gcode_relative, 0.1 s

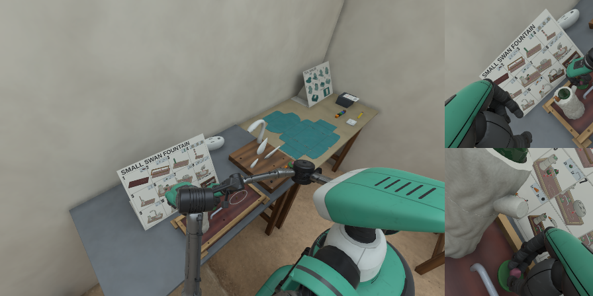R 581 125 2, 1 0 -100, 88 48 1, 8, tips 15 33 124, 24 54 126, 6 57 125, -10 43 56, -21 40 52. L 459 322 322, 0 0 -100, -97 26 -1, 12, tips 15 -28 124, 15 -66 126, 7 -43 74, -10 -40 66, -21 -39 60. Base. Camera 152 506 889, 52 -53 -67, -68 -73 4

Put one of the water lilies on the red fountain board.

T1 G91 G1 X-0.2 Y0.4 Z0.6 A0.0 B0.0 C0.0 S0.0
T2 G91 G1 X0.0 Y0.0 Z0.0 A0.0 B0.0 C0.0 S12.0
